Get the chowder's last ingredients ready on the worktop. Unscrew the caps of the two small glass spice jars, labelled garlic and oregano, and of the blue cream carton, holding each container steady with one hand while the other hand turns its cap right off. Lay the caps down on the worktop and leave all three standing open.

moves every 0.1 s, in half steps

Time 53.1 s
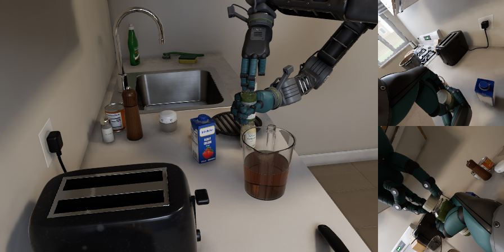C527 R533587439476499403403499524000t515542621i521549624m505547622r488544620e618603553 L537574449499600500525500597034t516478625i524429626m507429625r490457556e610526411

L500502500500576500500t499510500i499489500m500489500r500502504
L500498498500596502500t499508500i500492500m500492500r500503506e547496421
L500498498502600500500t499504500i500496500m500496500r500502508
L500498500500600500500
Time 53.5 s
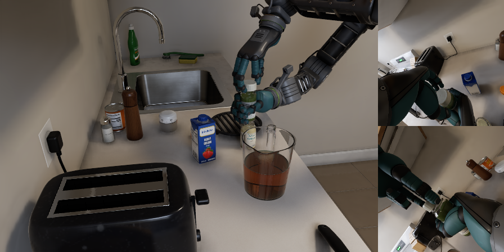C527 R533587439476500403403500524000t516542621i521549624m505547622r488544620e618603553 L538574449500600500571500571053t515487625i524419626m507419625r490460561e618526397

L500500500500600500500r500500504e553514432
L500498500502600502500
Rt505522490r500499500 L500498498502600500500
L500498498502596500500
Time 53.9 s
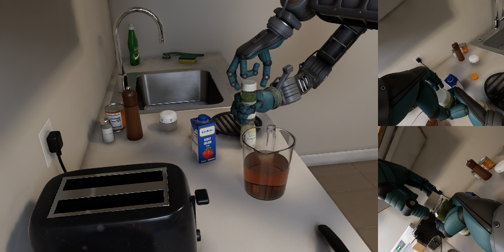C527 R533587438476500403403500524000t516542621i521549624m505547622r488544620e618603553 L538574449500600499600500499053t515487624i524419626m507419625r490460566e628530385

L498498498502592500500e518524479
Rr500501500 L498498500502592502500
L496498499500592502500
Rt505521491r500499499 L498500500500592502500
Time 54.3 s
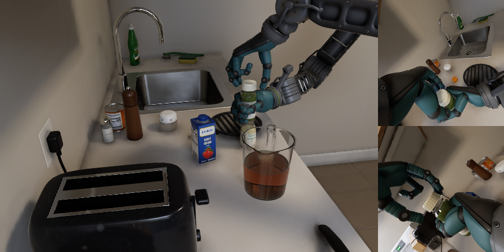C527 R533587438476500403403500524000t516542621i521550624m505547622r488546620e618602553 L538574449500600500579500439053t515487624i524419626m507419625r490460566e630535383

Rr500497498 L498500500500594500500e466522530
L498500498500596500500
L498498500500600502500
Rr500500501 L500500502500580502500
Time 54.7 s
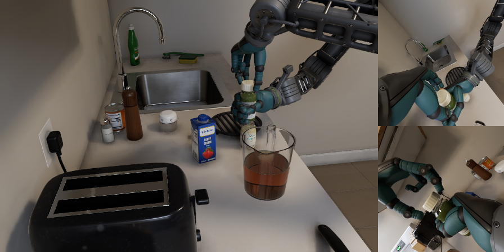C527 R533587438476500403403500524000t516542621i521550624m505547622r488544619e618603553 L537574449500600500532500405053t515487624i524419626m507419625r490460566e621540391

L500500502500542502500
L500502498500512500500
L500500498
Ri497479488r501500500
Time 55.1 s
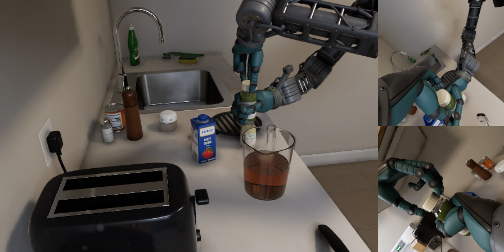C527 R533587438476500403403500524000t516542621i521550624m505547622r488545621e618603553 L537574449500600501505501400053t515487624i524419626m507419625r490460566e618540395

Lt500495500i500505500m500505500
hold
Rr500496498 Lt500495500i500505500m500505500
L500500500500498500500t500496500i500506500m500505500
